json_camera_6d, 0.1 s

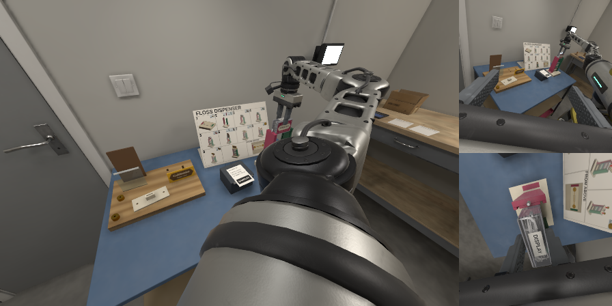R 232 -145 674, 0 80 60, -44 -54 72, 32. L -406 154 -104, 34 -42 84, 94 14 -31, 110. Base. Head -66 37. Camera 558, 0 -80 -60
{"right": {"position": [0.232, -0.145, 0.674], "rotation": [-0.897, 0.264, -0.355, -0.443, -0.538, 0.717], "gripper": 0.032}, "left": {"position": [-0.406, 0.154, -0.104], "rotation": [-0.014, -0.894, -0.447, 0.941, 0.140, -0.309], "gripper": 0.110}, "base": [0.000, 0.000, 0.000], "head": [-1.150, 0.643]}

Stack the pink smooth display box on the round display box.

{"right": {"position": [0.232, -0.124, 0.689], "rotation": [-0.897, 0.264, -0.355, -0.443, -0.538, 0.718], "gripper": 0.029}, "left": {"position": [-0.406, 0.154, -0.104], "rotation": [-0.014, -0.895, -0.447, 0.941, 0.140, -0.309], "gripper": 0.110}, "base": [0.000, 0.000, 0.000], "head": [-1.147, 0.642]}
